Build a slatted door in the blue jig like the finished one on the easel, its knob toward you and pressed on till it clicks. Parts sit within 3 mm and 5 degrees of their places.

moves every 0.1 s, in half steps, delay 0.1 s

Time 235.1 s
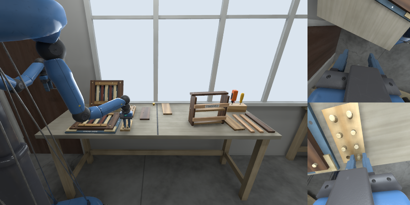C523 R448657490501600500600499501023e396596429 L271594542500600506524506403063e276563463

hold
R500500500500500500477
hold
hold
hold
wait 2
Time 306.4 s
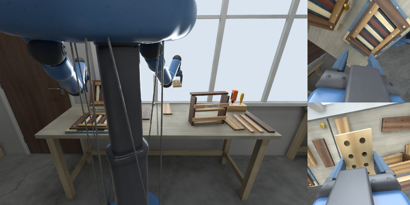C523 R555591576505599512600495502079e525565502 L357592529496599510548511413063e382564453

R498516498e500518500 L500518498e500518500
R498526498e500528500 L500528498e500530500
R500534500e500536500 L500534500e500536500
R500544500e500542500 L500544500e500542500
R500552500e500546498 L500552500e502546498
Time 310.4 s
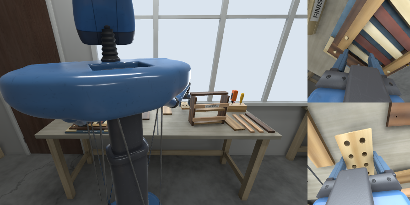C523 R580647571500600501600500502079e539608504 L357646529496599510548511413063e382619453

R507512496
R500508500
hold
hold
hold
R502512498
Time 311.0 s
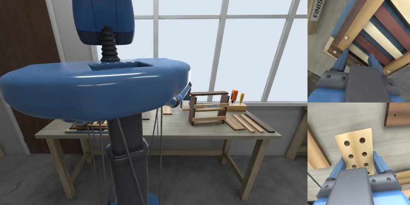C523 R581650571500600500600500502079e540607504 L357646529496599510548511413063e382619453

R501526496
R501540496
R502548498500502500500
R502544498
R500534498
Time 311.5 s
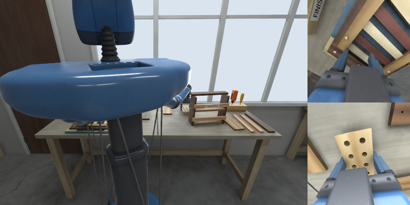C523 R582658570500600500600500502079e540609503 L357646529496599510548511413063e382619453

R500520498
R500510500
R500502500
hold
hold
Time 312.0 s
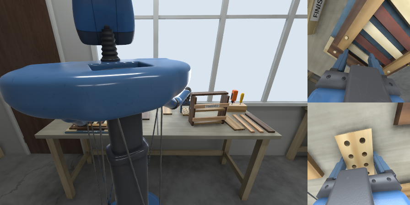C523 R582664570500600500600500501079e540610502 L357646529496599510548511413063e382619453

R500500500500500500513
hold
R500498498
hold
hold
hold
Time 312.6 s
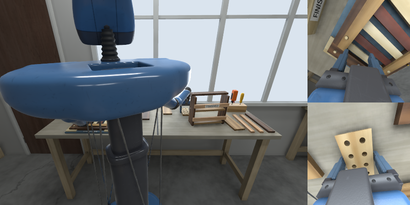C523 R582664570500600500600500501092e540610502 L357646529496599510548511413063e382619453

R500498500
R500488500
R500474500
R500448500
R500428500
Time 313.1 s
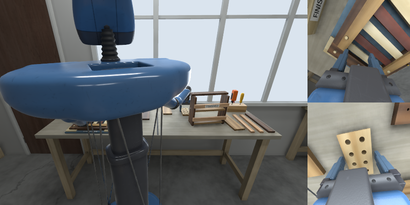C523 R582661570500600500600500501092e540610502 L357646529496599510548511413063e382619453

R500432500
R500450498
R500474498
R500492500
hold
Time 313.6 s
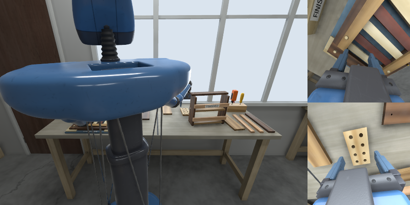C523 R582647570500600500600500501092e541607504 L357646529497599510548511413063e382619453

hold
B500501501
B500505510
B500513527
B499521544
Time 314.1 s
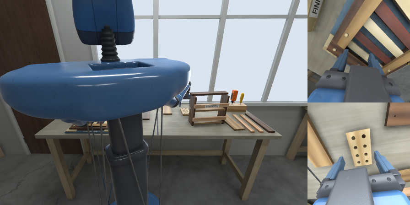C523 R578647572500600500600500503092e539607505 L354646527496599510549511414063e381619452

B499527555
B499529561
B499528559
B498523549
B499516534
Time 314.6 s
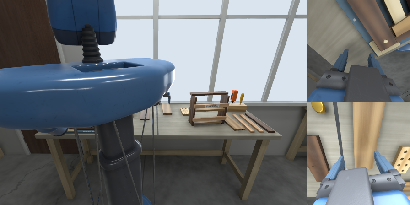C523 R524646584501600500597499524092e503606511 L315647493495599509567511426063e359619427

B499507516
hold
hold
hold
hold
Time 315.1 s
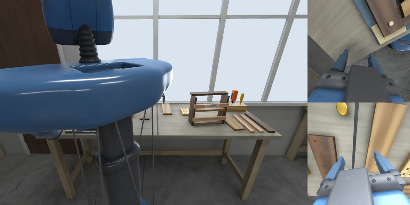C523 R515647586500600500596500528092e493607511 L310646485494599509569511429063e354619418

hold
hold
hold
hold
R515502493500504500460 L514500507502500502500
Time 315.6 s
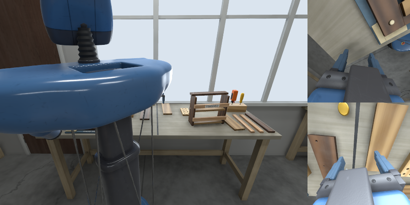C523 R514646585500600500596500528092e492607511 L309646485494599509570511429063e354619418

R528500480500510500460 L526500515
R554498464502518500460 L549498526
R574500452506524499500 L567496537502500500500
R586500445509528496465 L576498541502500498500
R590502444511530496500 L574500539499500496500
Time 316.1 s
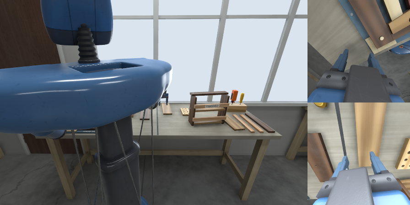C523 R527647577501600504599498513060e498611506 L321646492494599511569512429063e359620421

R592500442509532496500 L556500531
R589500440505530497500 L535500519
R584500441504528499500 L516500507500500498500
R579498446502526500500
R561498458500520500500
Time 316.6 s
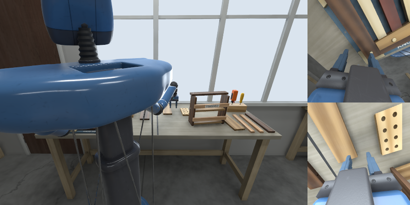C523 R552647562505599510599496485046e508619495 L332647498496599510570510429063e364619425

R539500473498514500500
R518500488
hold
hold
hold
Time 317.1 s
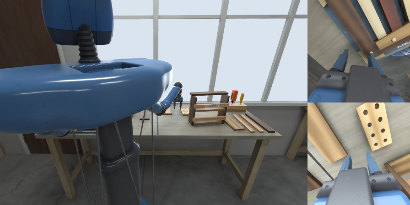C523 R559647557506599508597496477046e512618492 L332647498496599510570510429063e364619425

hold
B502500504
B508500516
B517499533
B524499547
B529499555
